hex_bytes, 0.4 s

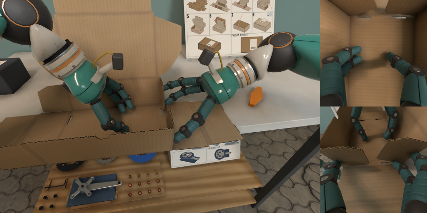R 26 228 269, -84 53 -9, -11 0 99, 126, tips 0 -78 143, 12 82 142, -12 50 150. L -84 242 266, 45 89 12, 11 8 -99, 51, tips 0 35 146, 12 -33 147, -12 -33 147. Base. Head -8 39. Camera 1045, 0 63 78, 100 0 0

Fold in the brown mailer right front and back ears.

8047FF80980080080047780087D81D80079881C8007BB7E9800800800800800800938800800800800800800800800800800800800800800
